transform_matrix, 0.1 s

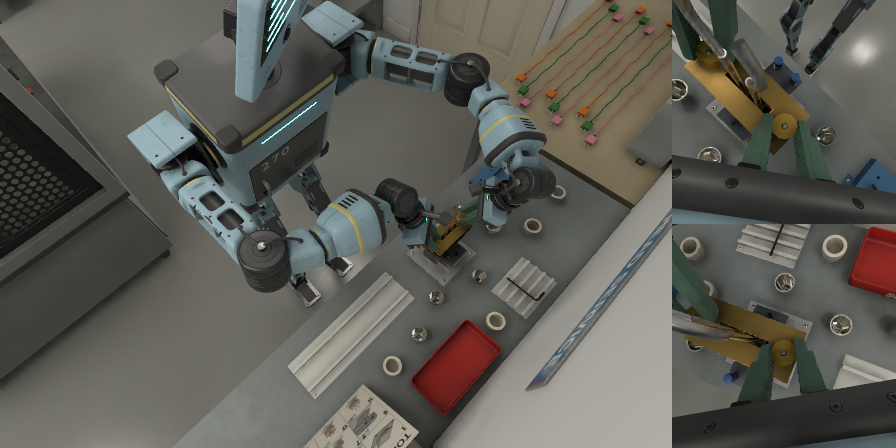R 523 95 159, 42 27 -86, 54 -84 1, 23. L 529 203 159, -42 -28 -86, -54 84 0, 24. Base. Camera 726 -322 1086, -40 27 -88, 68 72 -9
right matrix: 0.724 0.543 0.425 0.523 0.472 -0.840 0.269 0.095 0.503 0.006 -0.864 0.159; gripper: 0.023
left matrix: -0.726 -0.541 -0.424 0.529 -0.465 0.841 -0.278 0.203 0.507 -0.004 -0.862 0.159; gripper: 0.024
base: 0.000 0.000 0.000

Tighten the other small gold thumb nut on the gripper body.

right matrix: 0.727 0.544 0.419 0.521 0.470 -0.839 0.273 0.096 0.500 -0.002 -0.866 0.160; gripper: 0.038
left matrix: -0.722 -0.549 -0.422 0.529 -0.471 0.836 -0.281 0.203 0.507 -0.005 -0.862 0.159; gripper: 0.036
